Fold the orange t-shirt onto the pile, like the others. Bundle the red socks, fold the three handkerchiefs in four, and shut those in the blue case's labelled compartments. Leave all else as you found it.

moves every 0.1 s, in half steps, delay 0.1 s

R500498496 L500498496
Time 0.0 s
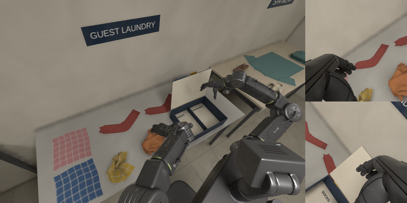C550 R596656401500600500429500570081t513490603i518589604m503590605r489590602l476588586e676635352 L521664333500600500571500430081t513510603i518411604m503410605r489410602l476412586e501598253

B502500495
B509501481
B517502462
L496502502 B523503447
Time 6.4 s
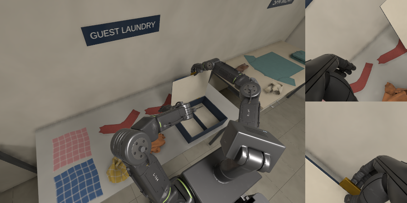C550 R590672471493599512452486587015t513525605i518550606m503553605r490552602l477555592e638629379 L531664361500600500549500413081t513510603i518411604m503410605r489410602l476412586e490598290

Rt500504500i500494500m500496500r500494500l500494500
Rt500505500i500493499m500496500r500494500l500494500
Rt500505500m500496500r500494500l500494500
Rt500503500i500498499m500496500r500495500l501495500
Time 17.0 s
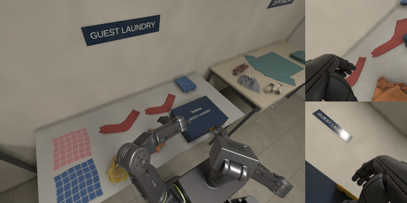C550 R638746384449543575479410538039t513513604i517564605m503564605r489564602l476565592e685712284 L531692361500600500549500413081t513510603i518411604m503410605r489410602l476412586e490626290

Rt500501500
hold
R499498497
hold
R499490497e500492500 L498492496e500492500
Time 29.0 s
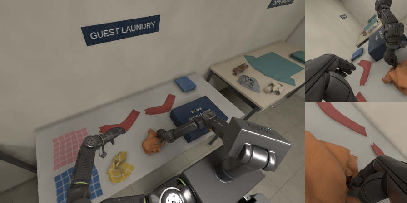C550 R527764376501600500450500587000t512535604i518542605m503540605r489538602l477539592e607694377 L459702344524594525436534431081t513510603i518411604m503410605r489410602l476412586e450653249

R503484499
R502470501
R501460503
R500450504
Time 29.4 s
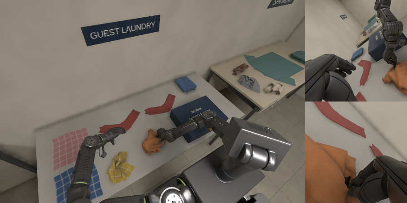C550 R527761376500600500450500587000t512535604i518542605m503540605r489538602l477539592e608694377 L459702344524594525436534431081t513510603i518411604m503410605r489410602l476412586e450653249

R499444506e500472516
R499438506e497460521
R497430510e488440528
R497424510e485422530
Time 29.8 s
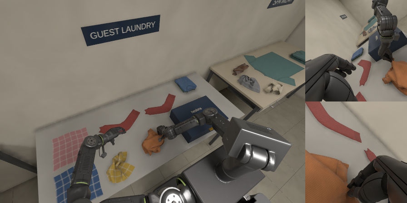C550 R526751378500600500450500587000t512535604i518542605m503540605r489538602l477539592e608689380 L459702344524594525436534431081t513510603i518411604m503410605r489410602l476412586e450653249

R496420511e480408530
R496416514e482400527
R497412517502498501500e487396522
R498406520506496506500e496390519
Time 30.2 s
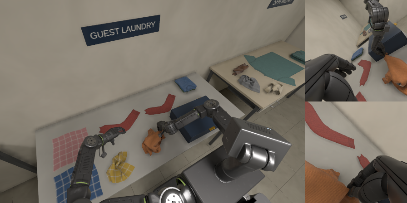C550 R525737380500600500450500587000t512535604i518542605m503540605r489538602l477539592e606674385 L458702344524594525436534431081t513510603i518411604m503410605r489410602l476412586e450653249

R502400524511492509500e504382514
R505396528516490512500e518394508
R505394531518488513500e532414505
R507394532519486515500e541438501
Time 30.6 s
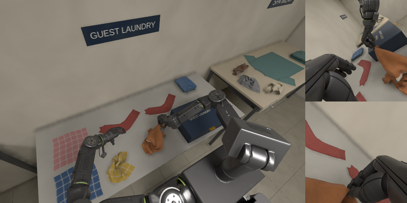C550 R525717385493599509446489583000t512535604i518542605m503540605r489538602l477539592e608651388 L459702344524594525436534431081t513510603i518411604m503410605r489410602l476412586e450653249

R506394534519486515500e553444501
R508392535519486515500e550454497
R506392534519486515500e551456495
R507394532519486515500e552460493
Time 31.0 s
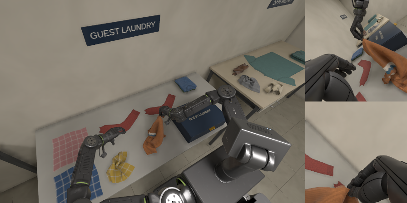C550 R525699392483597519441474576000t512536604i518541605m503540605r489538602l477539592e617642388 L459702344524594525436534431081t513510603i518411604m503410605r489410602l476412586e450653249

R506400529520484516500e554476494
R507406527519486515500
R507418527516490512500
R506434522511492509500
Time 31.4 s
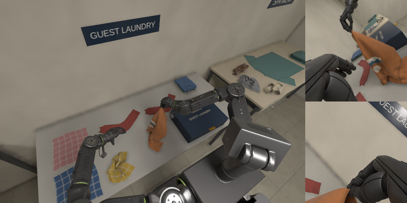C550 R526683396474593527437462568000t512536604i518541605m503540605r489538602l477539592e624639387 L459702344524594525436534431081t513510603i518411604m503410605r489410602l476412586e450653249

R505460512m502486492
hold
R503496499
hold
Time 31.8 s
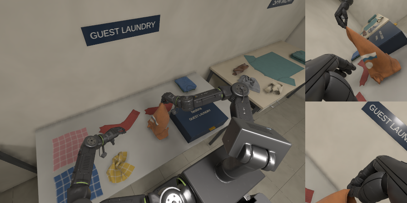C550 R526677399471591530436458565000t512536604i518541605m503540606r489538602l477539592e628637386 L459702344524594525436534431081t513510603i518411604m503410605r489410602l476412586e450653249

hold
hold
hold
R504500498
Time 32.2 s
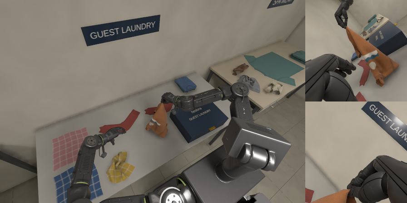C550 R526677399470591530437458565000t512536604i518541605m503540606r489538602l477539592e628637386 L459702344524594525436534431081t513510603i518411604m503410605r489410602l476412586e450653249

hold
hold
hold
hold
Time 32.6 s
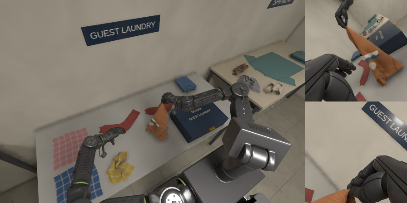C550 R526677399471591530437458565000t512536604i518541605m503540606r489538602l477539592e628637386 L459702344524594525436534431081t513510603i518411604m503410605r489410602l476412586e450653249

hold
hold
hold
hold
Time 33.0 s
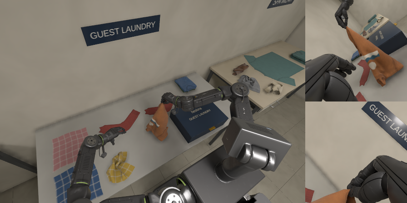C550 R526677399471591530437458565000t512536604i518541605m503540606r489538602l477539592e628637386 L459702344524594525436534431081t513510603i518411604m503410605r489410602l476412586e450653249

hold
hold
hold
hold
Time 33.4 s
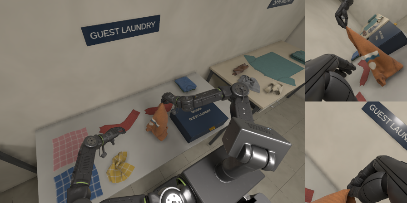C550 R526677399471591530437458565000t512536604i518541605m503540606r489538602l477539592e628637386 L459702344524594525436534431081t513510603i518411604m503410605r489410602l476412586e450653249

hold
hold
hold
hold
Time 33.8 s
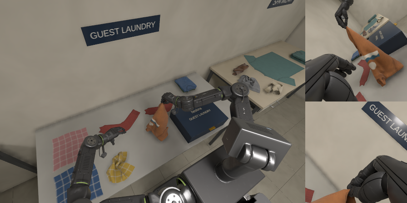C550 R526677399470591530437458565000t512536604i518541605m503540606r489538602l477539592e628637386 L459702344524594525436534431081t513510603i518411604m503410605r489410602l476412586e450653249

hold
hold
hold
hold
hold
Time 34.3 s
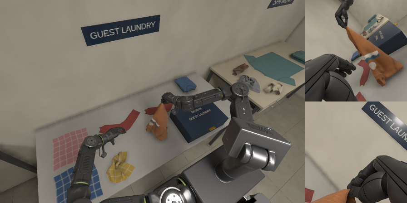C550 R526677399470591530437458565000t512536604i518541605m503540606r489538602l477539592e628637386 L459702344524594525436534431081t513510603i518411604m503410605r489410602l476412586e450653249

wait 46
R505478499501496503500 L506496501503500499500
R510458499502490504500 L509494505505500496500
R514436499504482505500 L511490509508502493500
R518426501504476505500e547474483 L515488511510502490500
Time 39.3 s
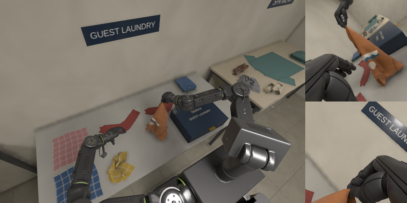C550 R526673399468590529435457562000t512536604i518541605m503540606r489538602l477539592e631635385 L459701344525593526437536432081t513510603i518411604m503410605r489410602l476412586e450653249

R520416502503474506500e549470480 L515486513512502491500
R520412502503472506500m502486491 L515486513513502489500
R519410499505472507500 L515486513513502489500
R519412499505472507500t509541469 L515488513513502489500
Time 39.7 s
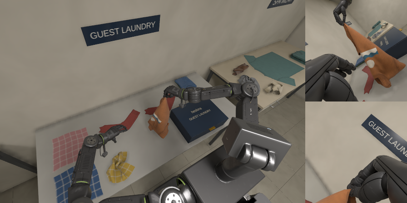C550 R529661399462589526428454552000t511537604i518541605m503540606r489538602l477539592e638631382 L461699347530590532438544435081t513510603i518411604m503410605r489410602l476412586e449654250

R518422501503472506500 L515488513513502489500e500516507
R517430503501470505500 L516488512510502490500e498520511
R515442502501470505500 L516490509509502492500e499522509
R515450502501470505500 L516490509509502492500
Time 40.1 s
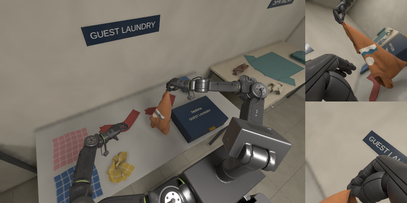C550 R531647399455587521422450538000t511537604i518540605m503541606r489538602l477539592e644628379 L464697350537585538440553439081t513510603i518411604m503410605r489410602l476412586e449657251

R513458501501470505500 L517492507509502492500
R513464501500470504500 L516492505507502492500
R513466501500470504500 L516492505507502492500
R513468501500470504500 L515490506507502492500
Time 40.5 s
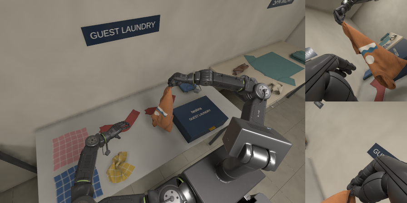C550 R533638399449585512417448521000t511537604i518540605m503542606r489538602l477539592e647630378 L467696351542581542443559443081t513510603i518411604m503410605r489410602l476412586e449659251

R512468500501470505500 L517492507508502493500
R512468500501468505500 L515492506508502493500
R512466500500468504500 L516492505508502493500
R512466500500468504500 L516492505508502491500
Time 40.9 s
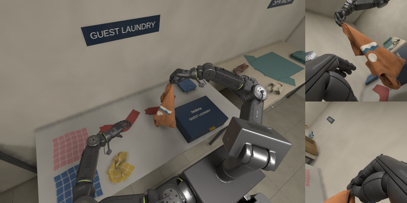C550 R535632399445584503416445505000t511537604i518540605m503542606r489538602l477539592e645634381 L469694353546577545445564447081t513510603i518411604m503410605r489410602l476412586e450663252

R511468502499470506500 L516492505508502491500
R509470501501470505500 L513492505507502492500
R509474501500474504500e477504508 L511492504506500494500
R508476498501480503500 L510494503505500496500
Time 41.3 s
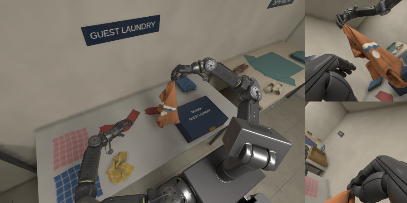C550 R536627400444582493418443492000t511538603i518540605m503541606r489538602l477539592e642636382 L471693354550573547447568450081t513510603i518411604m503410605r489410602l476412586e450666252

L509496501
hold
R504496498
hold
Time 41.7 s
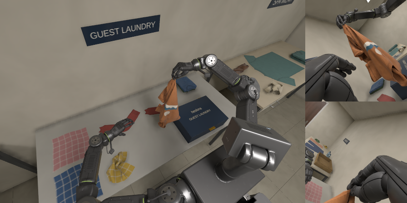C550 R537624399444582489420442484000t511538603i518540605m503541606r489538602l477539592e640636383 L473692355551571549448570451081t513510603i518411604m503410605r489410602l476412586e450668252

hold
hold
L501498498
hold
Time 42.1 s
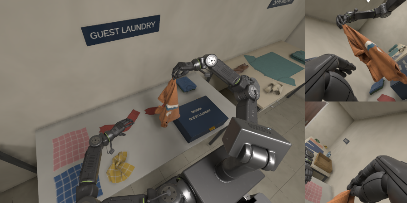C550 R537624400444582489420442484000t511538603i518540605m503542606r489538602l477539592e640636383 L473692355551571549448570451081t513510603i518411604m503410605r489410602l476412586e450668252

hold
hold
hold
hold
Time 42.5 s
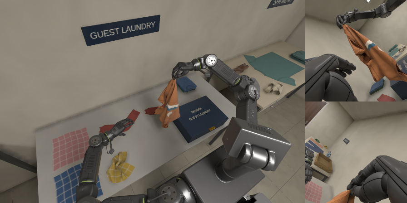C550 R537624400444582489420442484000t511538603i518540605m503542606r489538602l477539592e640636383 L473692355551571549448570451081t513510603i518411604m503410605r489410602l476412586e450668252

hold
hold
hold
hold
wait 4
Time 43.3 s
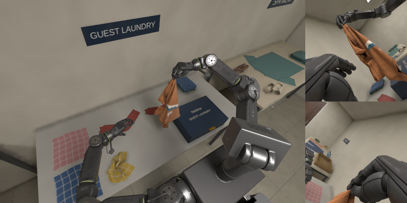C550 R537624400444582489420442484000t511538603i518540605m503542606r489538602l477539592e640636383 L473692355551571549448570451081t513510603i518411604m503410605r489410602l476412586e450668252

hold
hold
hold
hold
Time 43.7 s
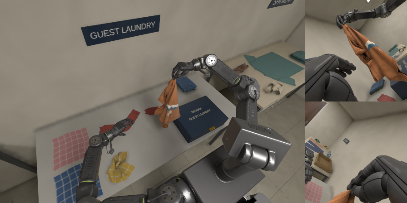C550 R537624400444582489420442484000t511538603i518540605m503542606r489538602l477539592e640636383 L473692355551571549448570451081t513510603i518411604m503410605r489410602l476412586e450668252

hold
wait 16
L507496504497498494500t500499501i500501501m500502500r500502500l500501501
L514492512494496487500t500493501i500507501m500507500r500507500l500505503
L524486523488492477500t500489501i500512501m500512500r500512500l500509504
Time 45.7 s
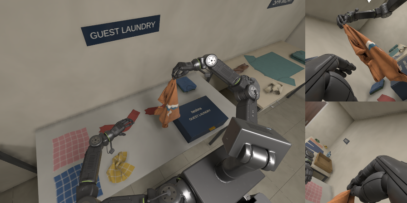C550 R537624400444582489420442484000t511538603i518540605m503542606r489538602l477539592e640636383 L473692355552571548450571450081t513510604i518412605m503411605r490411602l476413586e450668252

L530482529482488471500t500486501i500510500m500512500r500512500l500509504
L534480533478486466500t500488500i500506499m500512500r500512500l501508503
L536480534478486466500t500495500i500506499m500505500r500505500l500506502
L536480534479486465500t500496500i500504500m500505500r500504500e504522525
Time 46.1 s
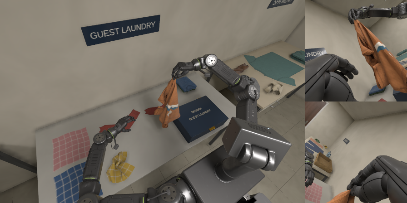C550 R537624400444582489420442484000t511538603i518540605m503542606r489538602l477539592e640636383 L478689360561566544466572439057t513495605i518424606m503426605r490426602l477423591e451670255

L536480534479486465500i500499500m500501500r500502500l500503501e505526524
L534480533479486465500t500490500i500501500m500502500e506526522
L534480533479486465500t500499500e505522524
L534480533479486465500t500491500i500506500m500503500e506520526
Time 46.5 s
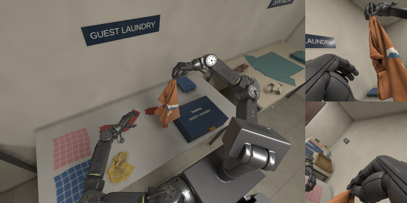C550 R537624400444582489420442484000t511538603i518540605m503542606r489538602l477539592e640636383 L485685368572557541489567426048t513489605i518427605m503428605r490428602l477427592e451675260

L536480534481486466500t500504500i500501500m500501500e506518526
L537480533481486466500e505514528
L537480533478486466500i500499500m500499500e505510528
L537482533478486466500e504506530
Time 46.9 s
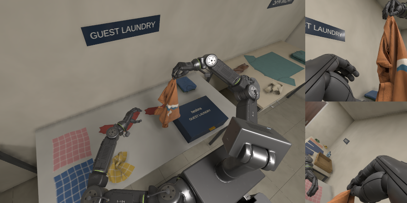C550 R537624400444582489420442484000t511538603i518540605m503542606r489538602l477539592e640636383 L492681374579546540509556418050t513491605i518429606m503430605r490428602l477427592e452677264

L534480533479486465500e503502532
L535480532479486465500e502496533
L535480532479486465500e500488532
L537480533478486466500e499480534
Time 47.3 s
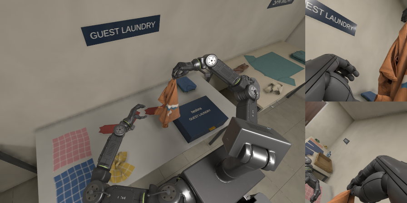C550 R537624400444582489420442484000t511538603i518540605m503542606r489538602l477539592e640636383 L498678380584534541526540412051t513492605i518429606m503429605r490428602l477427592e452676269

L537480533478486466500e497468537
L537480533478486466500
L537480533479488465500
L537480533479488465500
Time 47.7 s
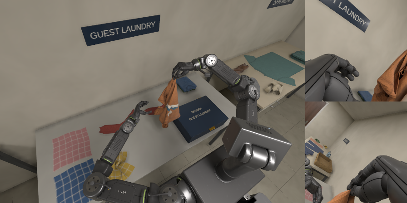C550 R537624400444582489420442484000t511538603i518540605m503542606r489538602l477539592e640636383 L503675386587523544539524411051t513492605i518429606m503429605r490428602l477427592e452672274

L533482531480486467500
L529484526481488473500
L522488518486490480500e504448533
L513492510491494488500e505466524
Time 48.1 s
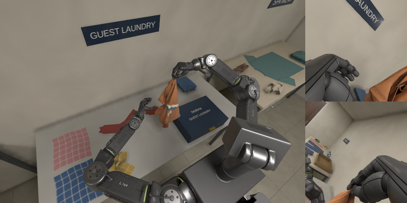C550 R537624400444582489420442484000t511538603i518540605m503542606r489538602l477539592e640636383 L509671391587512548548504412051t513492605i518429606m503429605r490428602l477427592e452662281

Le504484514
hold
hold
hold
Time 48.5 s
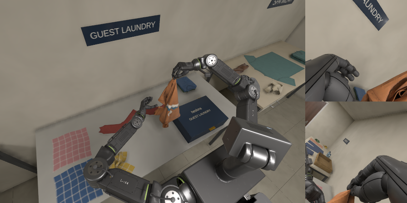C550 R537624400444582489420442484000t511538603i518540605m503541606r489538602l477539592e640636383 L510671393586510549550500413051t513492605i518429606m503429605r490428602l477427592e453657284

hold
hold
L500498496
hold
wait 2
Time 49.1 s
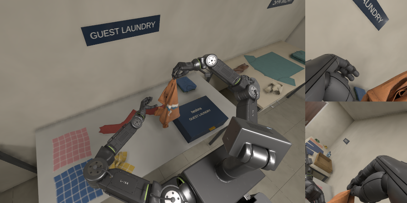C550 R537624400444582489420442484000t511538603i518540605m503541606r489538602l477539592e640636383 L510671392586510549550500413051t513492605i518429606m503429605r490428602l477427592e453657284

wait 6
L507500500
L516500505e507494520
L528502512e509488528
L537502517e513486538
L542502520e514486540
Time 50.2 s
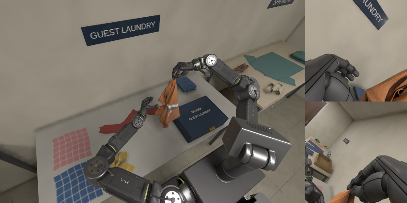C550 R537624400444582489420442484000t511538603i518540605m503541606r489538602l477539592e640636383 L512671393586510549550500413051t513492605i518429606m503429605r490428602l477427592e453656286

L542502520e518486541
L542502520e519492543
L539502520e520492542
L534502517e516494532
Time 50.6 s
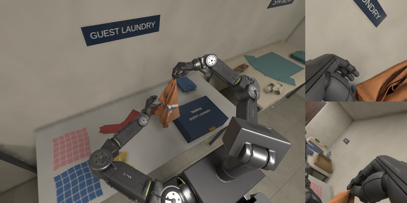C550 R537624400444582489420442484000t511538603i518540605m503541606r489538602l477539592e640636383 L519672397586510549549500413051t513492605i518429606m503429605r490428602l477427592e456654293

L526502511e514494527
L516500505
hold
hold
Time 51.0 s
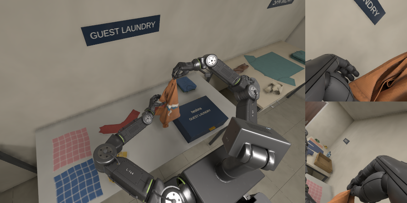C550 R538625400443582489420442484000t511538603i518540605m503541606r489538602l477539592e640636383 L524672400586510549550500413051t513492605i518429606m503429605r490428602l477427592e459653297

hold
hold
Lt500495500i500505500m500505500r500505500l500504500
L500500496
